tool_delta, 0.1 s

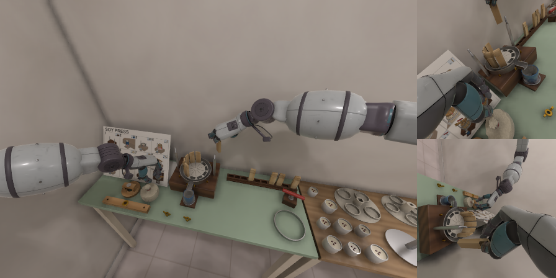R 47 438 566, -26 76 60, -93 -3 -38, 2, tips 21 45 153, 34 67 155, 9 68 155. L -280 613 471, 0 100 0, -56 0 -83, 19, tips 22 -39 153, 34 -78 155, 9 -78 154. Base. Head 6 38. Camera 746, 0 62 79, 100 0 0

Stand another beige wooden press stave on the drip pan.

R486540526480500476498t503520493i497489495m499490496 L500499500500500500501t500500500i500499500m500500500 B500500500
